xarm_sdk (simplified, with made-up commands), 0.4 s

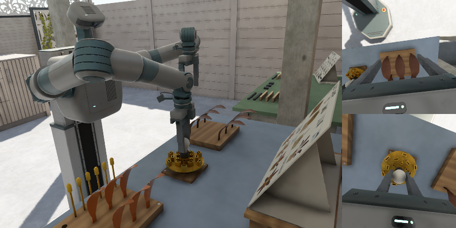R 555 -4 110, 0 0 -100, -14 99 0, 43. L 382 354 247, 0 0 -100, -1 100 0, 128. Base. Camera 1031 -770 578, -53 77 -34, 83 55 -5
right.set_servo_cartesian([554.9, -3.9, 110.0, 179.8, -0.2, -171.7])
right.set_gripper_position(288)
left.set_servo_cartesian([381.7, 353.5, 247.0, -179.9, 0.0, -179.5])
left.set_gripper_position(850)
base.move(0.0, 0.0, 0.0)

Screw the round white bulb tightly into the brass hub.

right.set_servo_cartesian([554.9, -4.0, 110.1, 179.9, -0.2, -169.6])
right.set_gripper_position(249)
left.set_servo_cartesian([381.7, 353.7, 246.9, -179.9, 0.1, -179.5])
base.move(-0.2, 0.0, 0.0)
